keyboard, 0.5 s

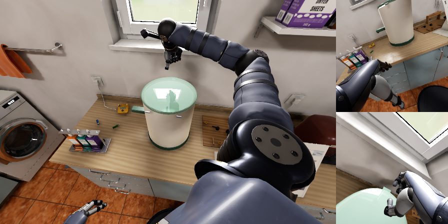R 7 334 636, -3 100 0, 28 1 96, 23, tips 17 20 106, 17 74 108, 6 43 74, -10 40 66, -22 39 59. L -262 631 20, 33 94 7, -7 10 -99, 96, tips 15 12 123, 21 -106 124, 4 -106 125, -13 -107 122, -28 -104 102. Base. Head -44 47. Camera 777, 0 73 68, 100 0 0

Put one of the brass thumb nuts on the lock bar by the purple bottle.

R> a2 B 0 0 -10.7
